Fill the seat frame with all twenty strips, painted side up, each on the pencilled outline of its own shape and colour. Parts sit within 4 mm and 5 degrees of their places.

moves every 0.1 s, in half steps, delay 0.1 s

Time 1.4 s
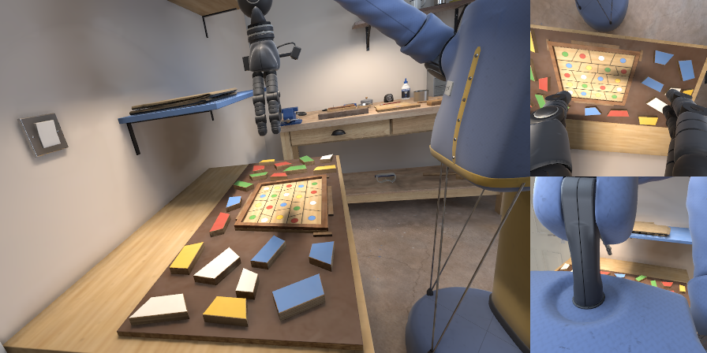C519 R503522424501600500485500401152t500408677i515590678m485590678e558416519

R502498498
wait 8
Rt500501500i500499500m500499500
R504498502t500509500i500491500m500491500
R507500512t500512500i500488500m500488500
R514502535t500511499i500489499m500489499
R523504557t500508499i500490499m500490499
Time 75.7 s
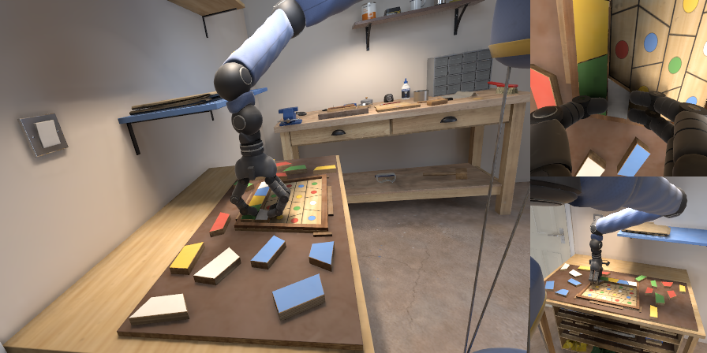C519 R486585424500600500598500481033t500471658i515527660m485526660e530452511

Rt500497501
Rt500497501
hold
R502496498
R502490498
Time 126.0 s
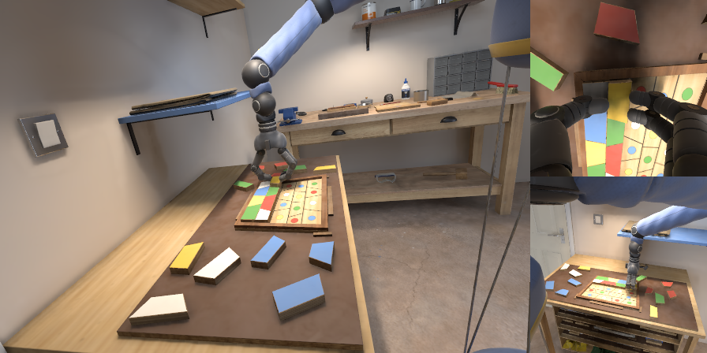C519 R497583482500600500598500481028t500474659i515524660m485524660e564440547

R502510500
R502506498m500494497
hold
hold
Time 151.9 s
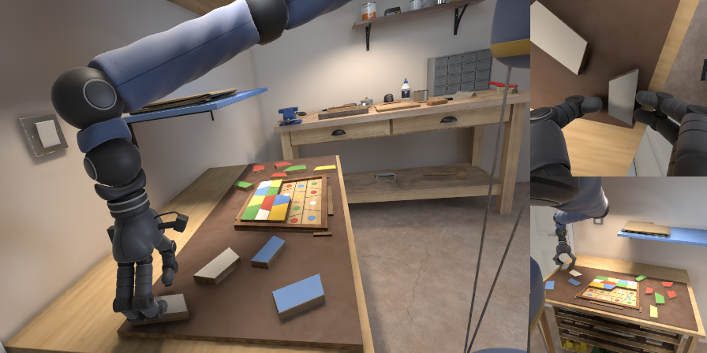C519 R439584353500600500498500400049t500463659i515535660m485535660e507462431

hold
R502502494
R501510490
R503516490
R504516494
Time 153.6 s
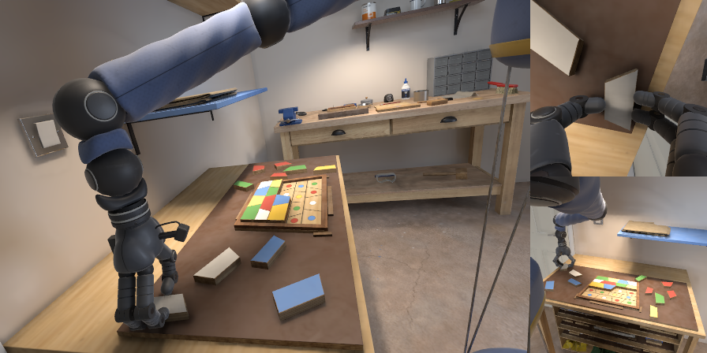C519 R439588352500600500498500400039t500469659i515531660m485531660e507464428

R504494498
R504488498t500505498
R502480500i500496499m500496499
R502468500e496482498
R506460504t500506498i500495498m500495498e496478508
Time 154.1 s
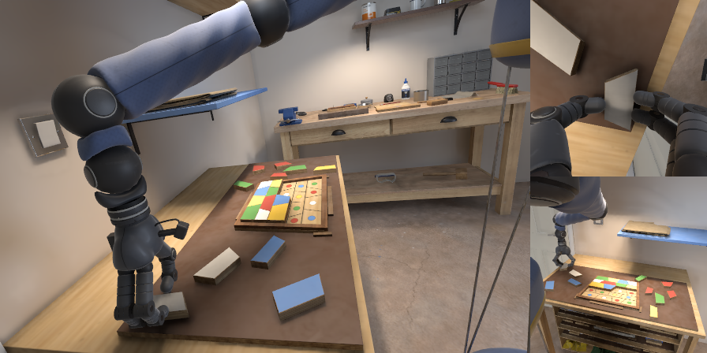C519 R439586352500600500498500400039t500469659i515531660m485531660e507462429

R515460517500494500500e494478526
R524466536500486500500
R538478560500478500500
R551488583500472498500
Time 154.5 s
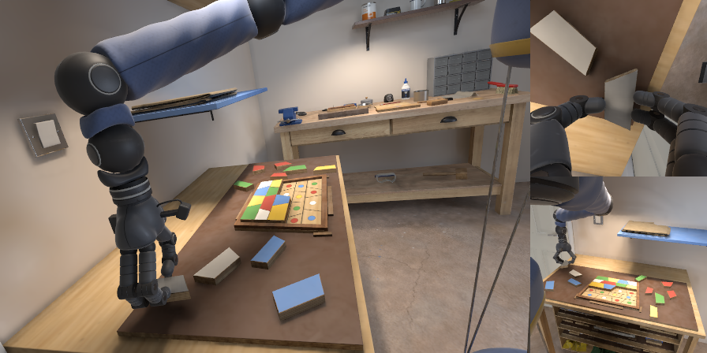C519 R442578357499600500505500400039t500469659i515530660m485530660e506457442

R560494598500466498500
R562496602500462498500
R564498604500462498500
R566498604500462498500e527480610
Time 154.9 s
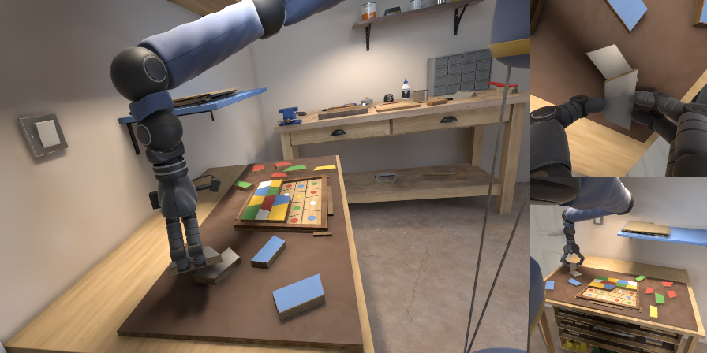C519 R455578378499600500531500405039t500469659i515530660m485530660e510455469

R566498606500462498500
R566498606500460498500
R566498608502460498500
R566498606500462498500
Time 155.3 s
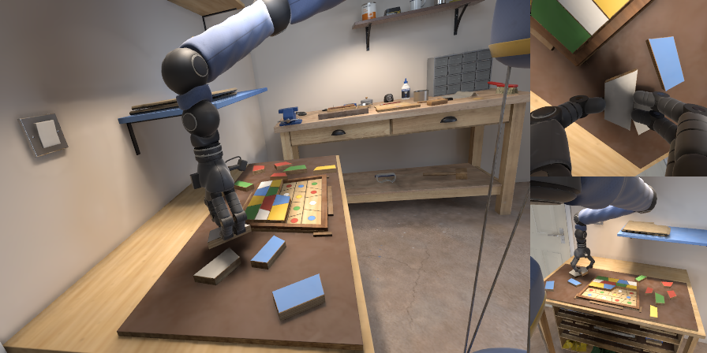C519 R468578402499600500557500418039t500469659i515530660m485530660e519450493

R566498604500462498500
R566498606500462498500e556482596
R564496604500462498500e559476592
R564496604500462498500
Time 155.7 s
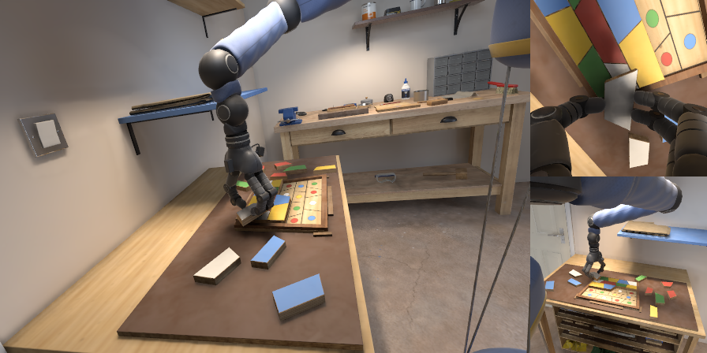C519 R482578425499600499578500437039t500469659i515530660m485530660e531446514

R564498602502464498500
R562498600502464500500
R557498592500466500500
R553498583500470498500e566488564
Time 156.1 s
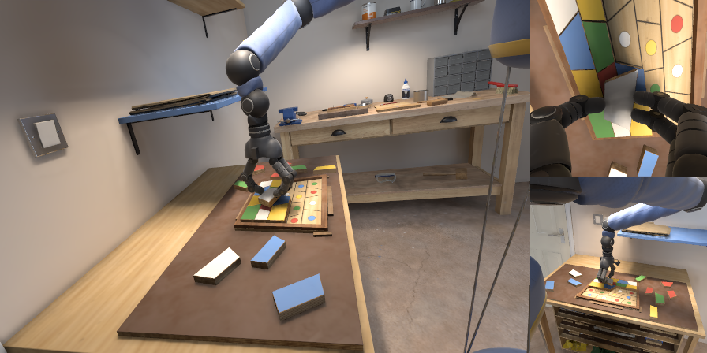C519 R495578447499600500592501461039t500469659i515530660m485530660e547443532

R544500569500476498500e553484549
R533500552500482500500e544488539
R526502538500486500500e534498528
R519502525502490498500e521500517
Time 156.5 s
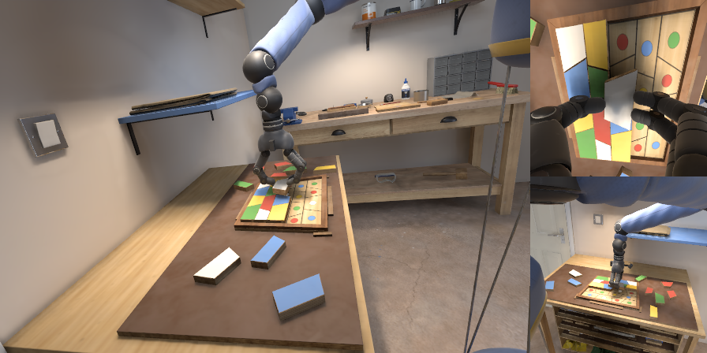C519 R503578461500600499597500477039t500469659i515530660m485530660e557440541

R511500513e511506509
R506500504500498500500e508506504
Re506502504
hold
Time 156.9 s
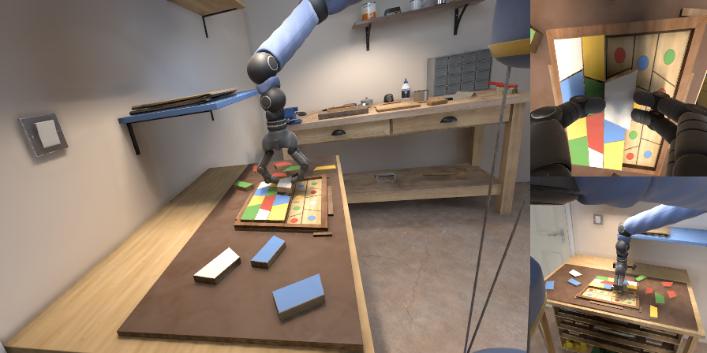C519 R505579464500600499598500481039t500469659i515530660m485530660e559440543

hold
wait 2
R500500496
R498504496
R500508496
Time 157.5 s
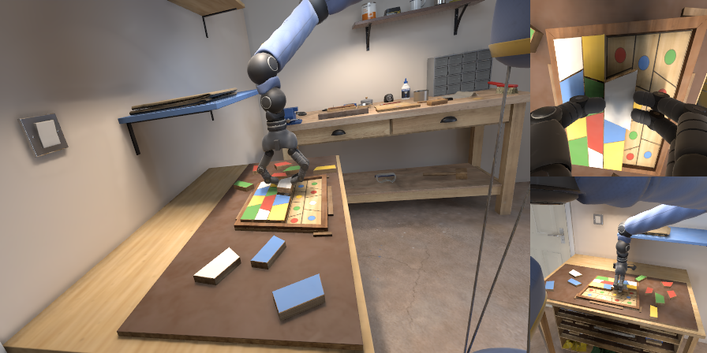C519 R505580464500600499598500480039t500469659i515530660m485530660e558441542

R500510496
R500510498
R498506498
R498506498
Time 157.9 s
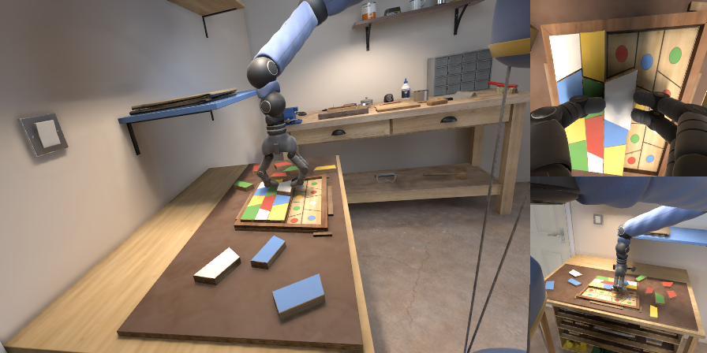C519 R504583463500600499598500480039t500469659i515530660m485530660e557442541

R500510498
R502510498
R502506498
hold
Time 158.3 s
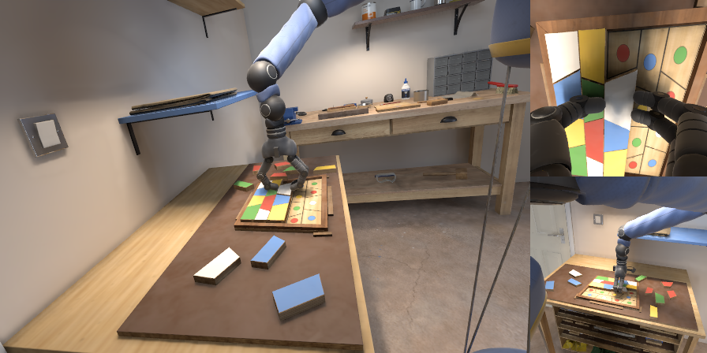C519 R504585463500600499598500481039t500469659i515531660m485530660e557443541

hold
R502500498t500505498
Rt500502499i500499499m500498499
Rt500499500i500501500m500501500
Rt500498500i500502500m500502500
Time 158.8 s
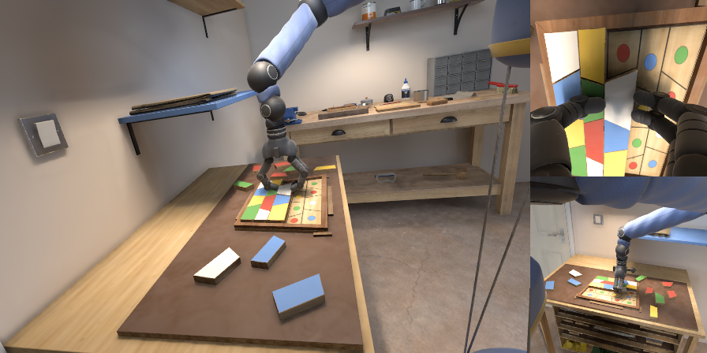C519 R504585463500600499598500480039t500469659i515531660m485531660e557443541

Rt500496500i500504500m500504500
Rt500495501i500504501m500504501
Rt500495501
Rt500496501
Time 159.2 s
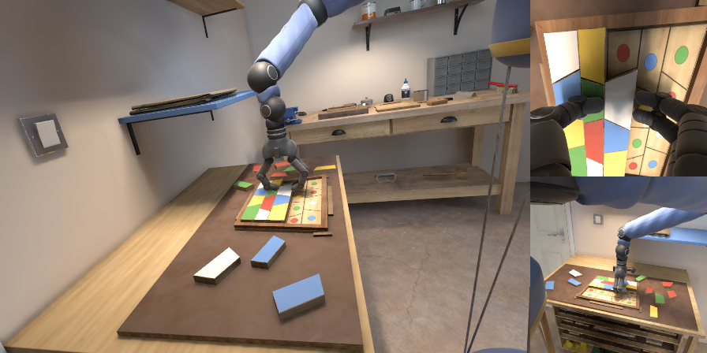C519 R504585463500600499598500481046t500466658i515534661m485534661e557443541

Rt500496501
hold
R502496498t500497502
R502490498
R502484498500502500500
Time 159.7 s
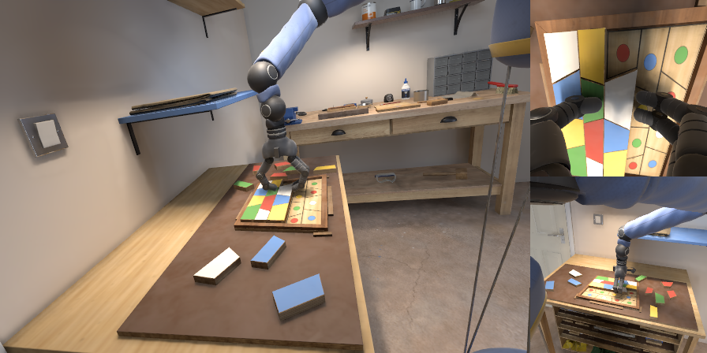C519 R504585463500600499598500480050t500462660i515535661m485535661e557443541

R502478504500504500500t500500501
R503476514500506500500t500501500
R504482536500516500500t500502499
R506490560500528500500
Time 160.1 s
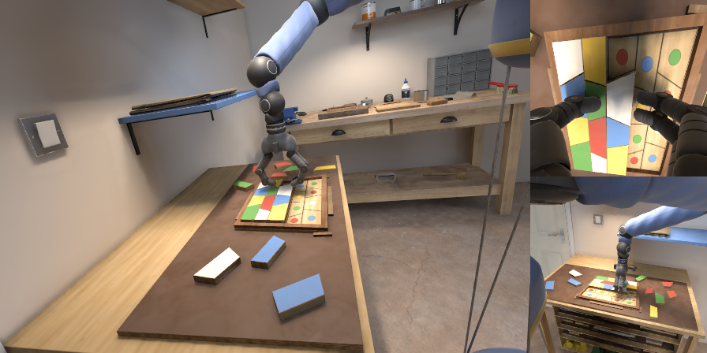C519 R504581467500600499597500474050t500463660i515535661m485535661e561441544

R507496589500540500500e554492537
R507498609500548500500e564488542
R507498619500552500500
R507496621500556500500
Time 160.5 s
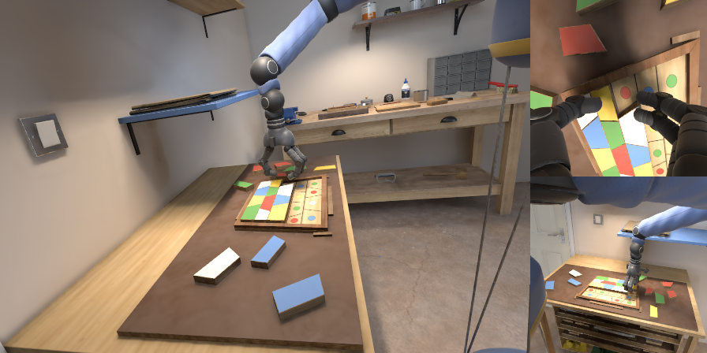C519 R505581489500600499583500444049t500464659i515535661m485535661e574439553

R507496621502556500500
R507496621502554500500
R507496621500554500500
R507498621500554500500e547492521
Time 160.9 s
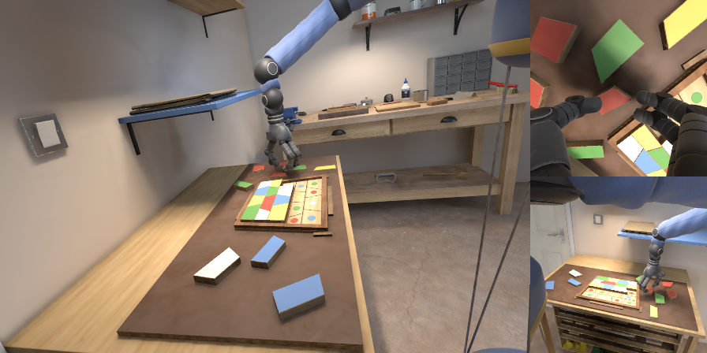C519 R506581516500600499553499415049t500464659i515535661m485535661e588438560

R507500619502554500500e539492516
R505504613502552502500e529498512
R506508597502542502500
R506510572502532500500
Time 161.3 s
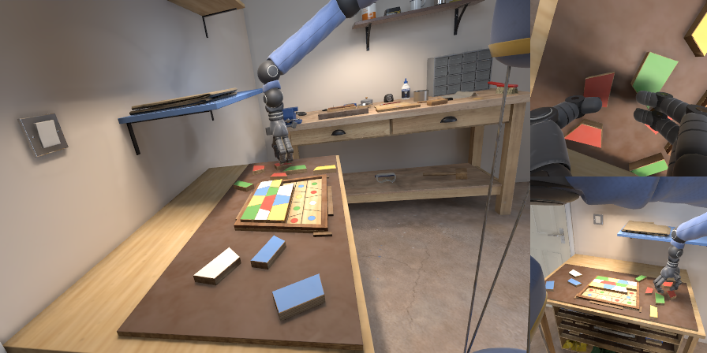C519 R507583542500600499516499401049t500464659i515535661m485535661e596437563

R505508544502520500500
R501504520502510502500
R502500504
hold
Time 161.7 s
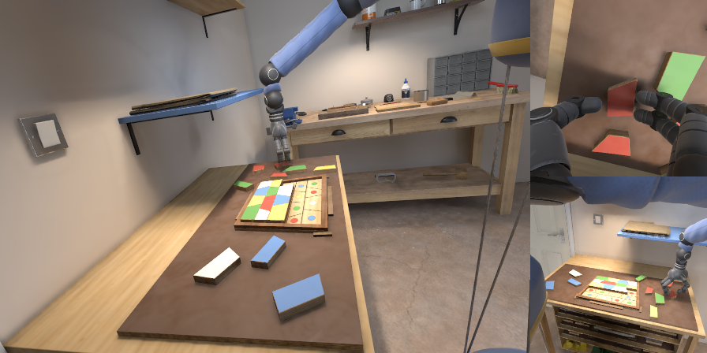C519 R507584546500600500508500400049t500464659i515535661m485535661e597437563

hold
R502498498500500500500
hold
hold
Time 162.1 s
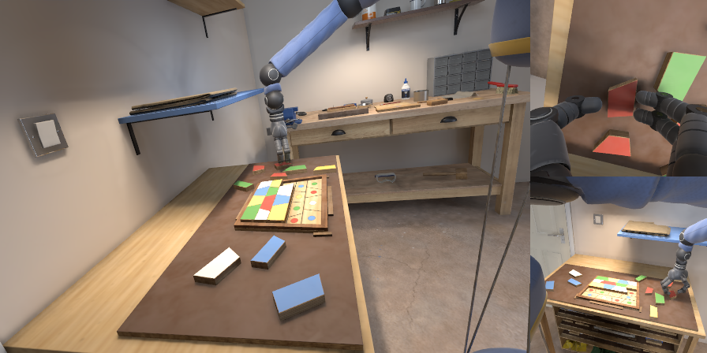C519 R507585546500600500508500400049t500464659i515535661m485535661e597437563

hold
R500500492
R497506490500502500500
R496514492
R500516496
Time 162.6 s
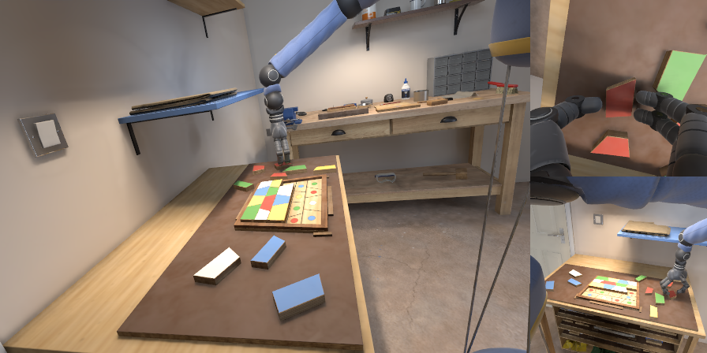C519 R506587545500600500508500400049t500464659i515535661m485535661e595438563

R502508498
hold
hold
hold
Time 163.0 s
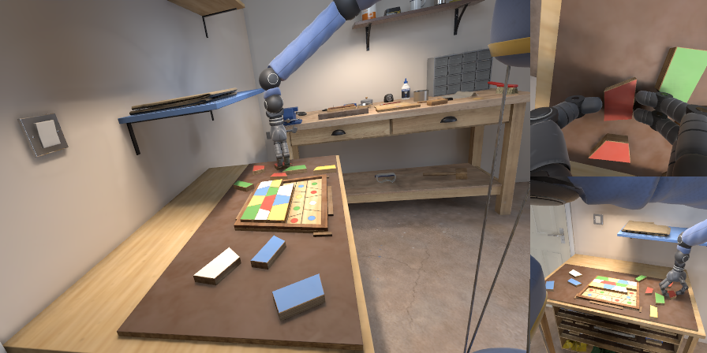C519 R506588545500600500508500400049t500464659i515535661m485535661e595439563

hold
Rt500508499i500492499m500492499
Rt500501500i500499500m500499500
Rt500501499i500499499m500499499
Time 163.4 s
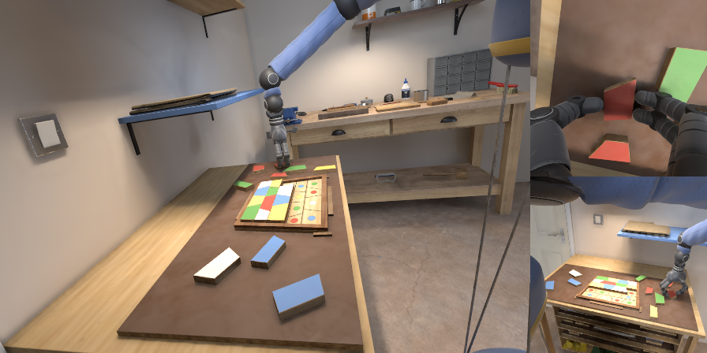C519 R506588545500600500508500400041t500468659i515531661m485531661e595439563

Rt500500499i500494499m500494499
Ri500494499m500494499
Rt500501500i500495500
Rt500503500i500500499m500500499
